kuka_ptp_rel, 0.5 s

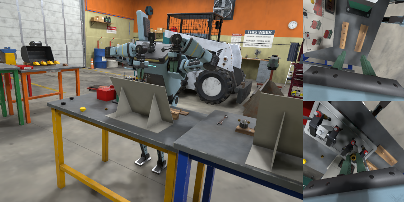R joints 133 0 -80 95 103 -98 -136, 389 84 1014, 1 1 -100, -79 61 0, 16. L joints 149 71 -84 116 115 -116 -38, 381 360 1098, 0 1 -100, -100 0 0, 46. Torso joints 362. Base. Camera 1659 1010 1269, -81 -52 -27, -55 83 6

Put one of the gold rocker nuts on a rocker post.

R: PTP_REL {A1 2.19, A2 0.41, A3 -2.46, A4 0.09, A5 1.91, A6 2.34, A7 34.54}
R: GRIP(0.0)
L: PTP_REL {A1 -0.08, A2 0.02, A3 -0.05, A4 0.02, A5 -0.06, A6 0.06, A7 -0.03}
